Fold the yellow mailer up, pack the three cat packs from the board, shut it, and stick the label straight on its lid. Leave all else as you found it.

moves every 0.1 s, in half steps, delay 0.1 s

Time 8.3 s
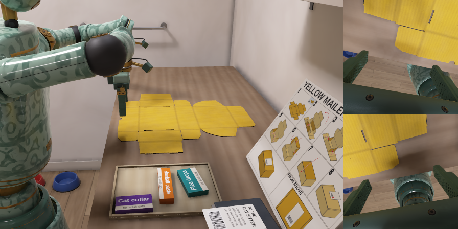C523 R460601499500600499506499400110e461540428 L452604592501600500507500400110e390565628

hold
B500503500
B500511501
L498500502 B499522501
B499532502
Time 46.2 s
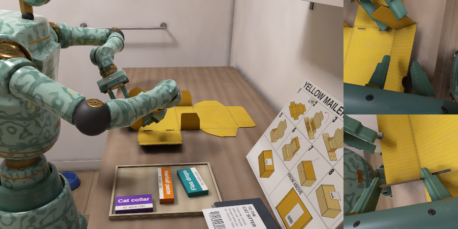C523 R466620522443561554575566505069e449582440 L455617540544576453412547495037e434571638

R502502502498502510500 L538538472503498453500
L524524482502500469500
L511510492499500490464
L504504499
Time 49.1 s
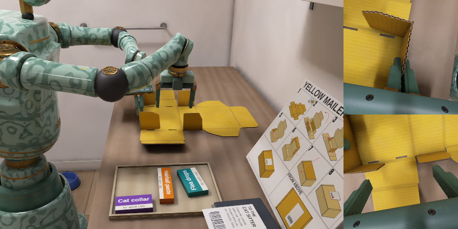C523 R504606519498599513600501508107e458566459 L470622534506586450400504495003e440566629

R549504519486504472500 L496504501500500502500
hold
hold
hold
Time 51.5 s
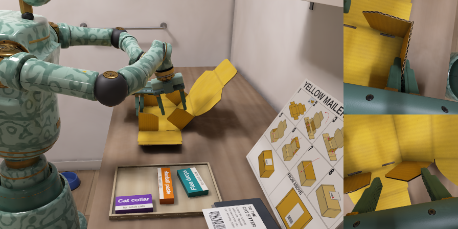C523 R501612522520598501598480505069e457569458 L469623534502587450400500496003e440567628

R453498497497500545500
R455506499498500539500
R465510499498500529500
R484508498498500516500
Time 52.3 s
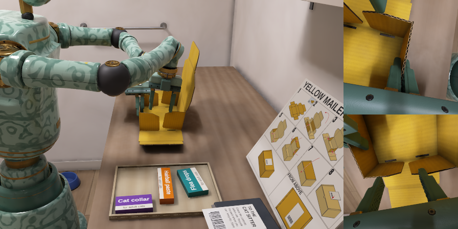C523 R489611521484599499599516505061e459564462 L469623534502587450400500495003e440567628

R484512498500504502500
R481514497
R484516498500502500500
R490520499501500490500
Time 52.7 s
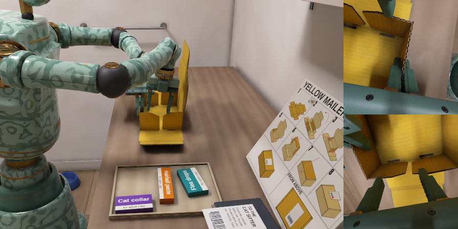C523 R487612521484599499599516504061e458564460 L470623534503587450400500495003e440567628

R496522501501500482500 L500498500500498502519
R496518501500500488500 L496498501
L494492503
L497468519
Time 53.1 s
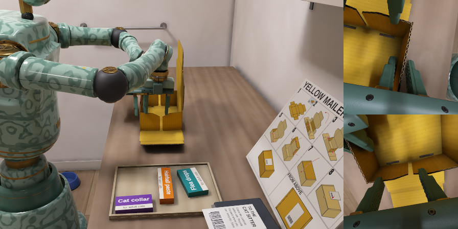C523 R486614521495600500600505503061e457566456 L469622534503587450400500494022e440567628

L498442531
L499438522
L500450514
L508472541e480478531
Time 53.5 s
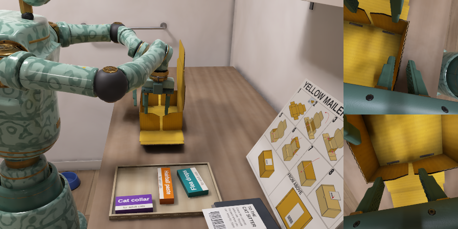C523 R486614521494600500600506504061e457566457 L469612539503587450400500494022e438561633

L514486579
L516490597
L516494597
L516494595
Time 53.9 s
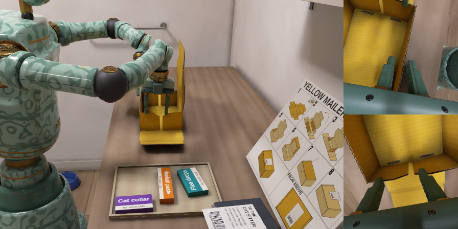C523 R485614521494600500600506504061e457566457 L471608554503587450400500494022e432558643

L516494595500500500500
L518492596
L516492597
L516494595
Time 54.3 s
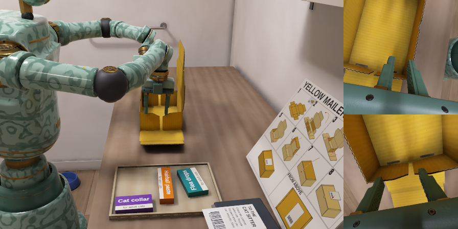C523 R485614521494600500600506504061e457566457 L475606575503586450400500494022e421559653

L518496592500498502497
L516502581501486508497e478492515
L514504565502472516500
L512506553506458523497
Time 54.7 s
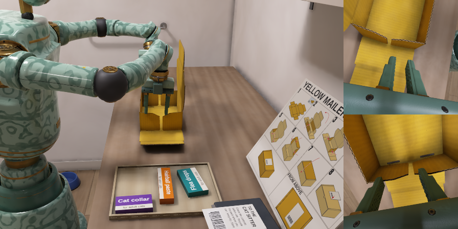C523 R485614521494600500600506504061e457566457 L479606595503586450401498490019e414559658

L511510547506452527494
L510510543504450530500
L510512543504448530497
L508512543504448530500
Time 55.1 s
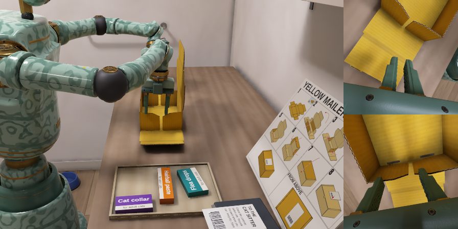C523 R485614521494600500600506504061e457566457 L482608606502589454413479456013e413557659

L508512541504450528500
L510512543504450528500
L510512543504450530491
L510514541504450530500e515488490
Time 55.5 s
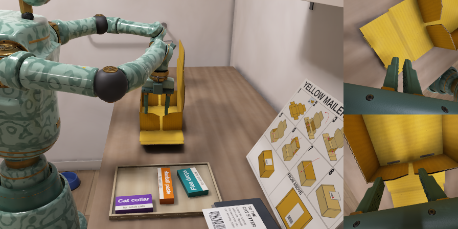C523 R485614521494600500600506504061e457566457 L484610616500590456443464426009e414556658

L510518537504450528500
L508530529503452522500
L507550521503458518500
L505572505501466510500
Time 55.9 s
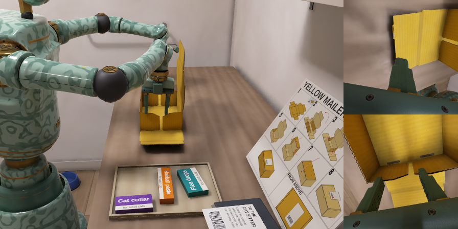C523 R485614521494600500600506504061e457566457 L486615624497591458483458411000e416555657

L501584490500474502500
L499558478
L502522473
L502494475500500500500
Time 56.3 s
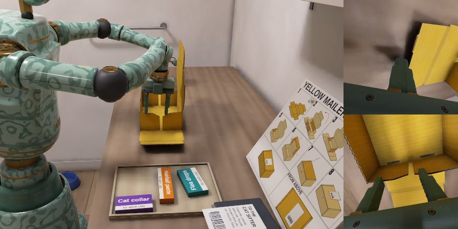C523 R485614521494600500600506504061e457566457 L486630623501591458503458409000e417561656

L500476476496500501500
L501458465e500476500
R500516498 L501448453494502499510
L504458447484502498500
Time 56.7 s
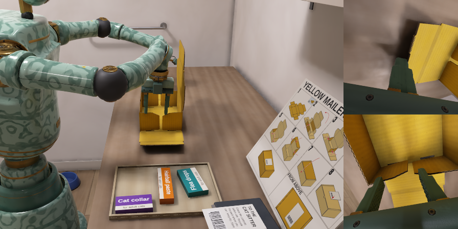C523 R485614521494600500600506504061e457566457 L486625618501590457503457410000e417558656

L504472445471502498514
L503480449467500499500
L502482457472500500500
L502490475484502500500
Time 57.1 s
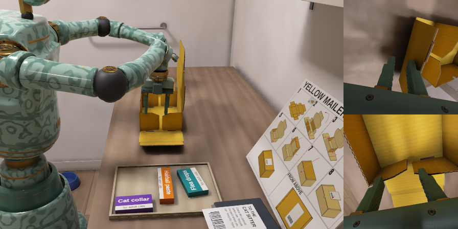C523 R485614521494600500600506503061e457566457 L487618607502582442503442419021e417559656

hold
hold
hold
L501508480488500500516e498524500
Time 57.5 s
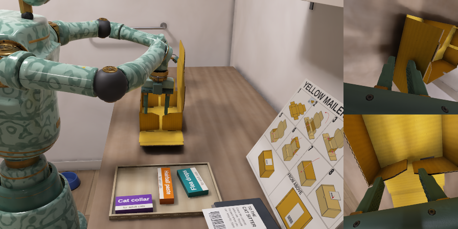C523 R485614521494600500600506503061e457566457 L487617605502577437502436423021e417560656

L502514461476500500537e498544498
L501524453480500499500e501548494
L503524449490500499517e504542489
L503512449e508526489
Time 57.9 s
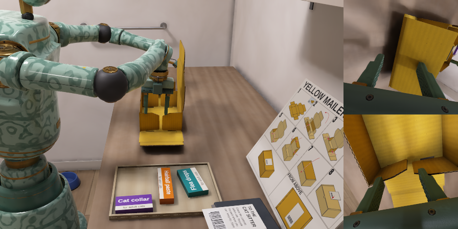C523 R485614521494600500600506503061e457566457 L487619598502569428502428431058e417567656

L501496455e509506493
L503484463506500499500e509486495
L502476471512500500493e511476494
L502470471514498498500
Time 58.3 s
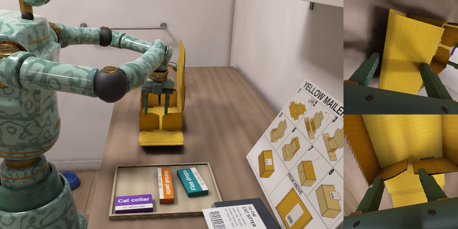C523 R485614521494600500600506504061e457566457 L487619589502569428502428431073e419569654

L503472465511496494494
L503482463515492494500
L502492461519492491504
L502500461517492489500
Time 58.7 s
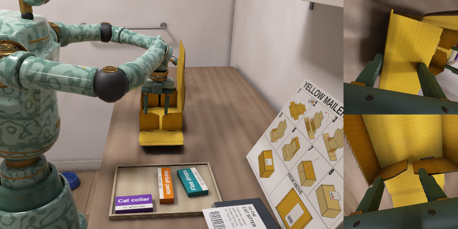C523 R485614521494600500600506503061e457566457 L488614582507576436502436424061e421564653

L502504461514490488504
L503504465516490485500
L502504469522490485500
L501510480534492487500
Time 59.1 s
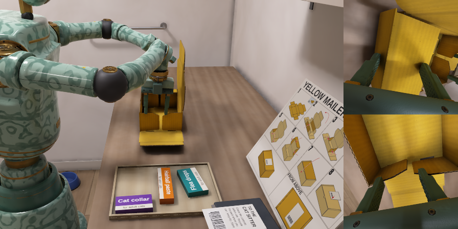C523 R485614521494600500600506503061e457566457 L488614574519583447502446416070e424560651

L501516490547494489500
L501522494551496488500
L502528498549496487494
L503534504536496484500
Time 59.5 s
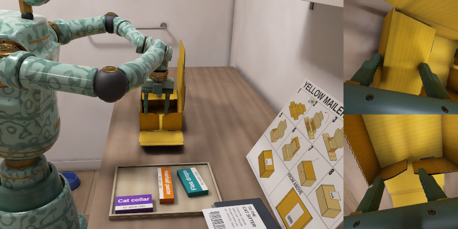C523 R485614521494600500600506504061e457566457 L488617571531592478503476403070e431551642

L501538508520498485488e515502480
L500536514510500486500
L500534514504500487487
L501524518503500493500
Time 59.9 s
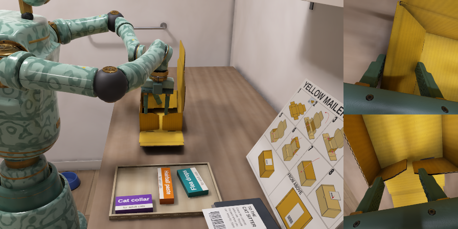C523 R485614521494600500600506503061e457566457 L488624573543590496503495400054e435550637

L499518518506500499480
L501510520508500501500
L501508518508500501490
L501508522506500501490
